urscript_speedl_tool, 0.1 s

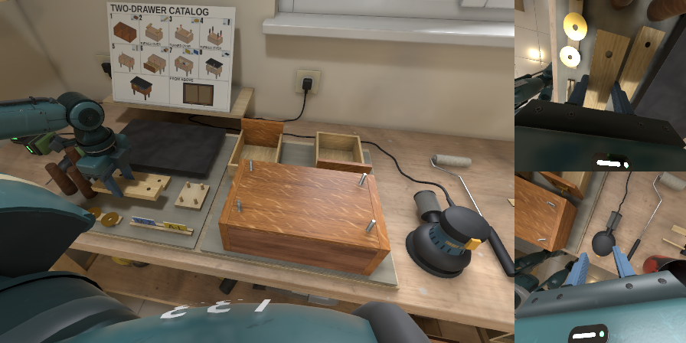R 424 231 272, -14 95 26, 90 1 44, 44. L -335 447 398, -1 100 0, 18 0 98, 41. Base. Head 26 45. Camera 542, 0 71 71, 100 0 0

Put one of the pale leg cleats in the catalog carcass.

speedl(in_tool([0.000, 0.000, 0.000, 0.00, 0.00, 0.00]), a=5) # right
rq_move(152) # right
speedl(in_tool([-0.070, 0.004, -0.152, 0.08, 0.00, 0.22]), a=5) # left
rq_move(183) # left
set_base([0.000, 0.000, 0.00])
set_head([0.00, 0.00])
